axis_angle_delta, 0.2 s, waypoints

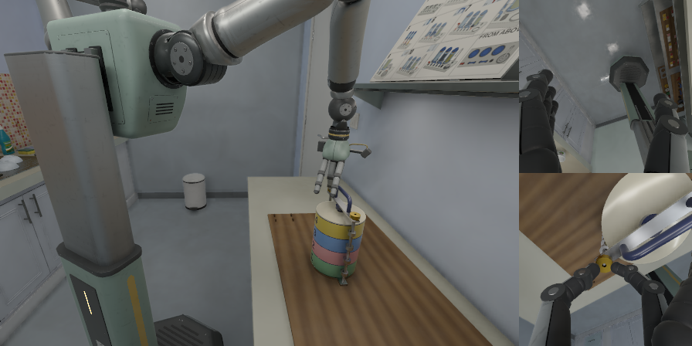R 318 -544 1076, 1 -1 -100, -100 5 -1, 13, tips 0 -17 145, 23 102 129, 0 15 147, -23 102 129. L 430 361 1371, 0 0 -100, 0 -100 0, 126, tips 0 76 145, 23 -74 147, 0 -74 147, -23 -74 147. Base. Camera -412 -632 1367, 85 40 -35, 44 -90 2

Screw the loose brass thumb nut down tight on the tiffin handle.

right position: 0.0 0.0 -0.6; rotation: 0.00 0.00 -1.00 11.0; gripper: 1.3; thumb: 0.0 0.1 0.0; index: 0.0 0.0 0.0; middle: 0.0 0.0 0.0; ring: 0.0 0.0 0.0
left position: 0.0 0.0 0.0; rotation: -0.45 -0.89 0.07 0.1
base: 0.0 0.0 0.0
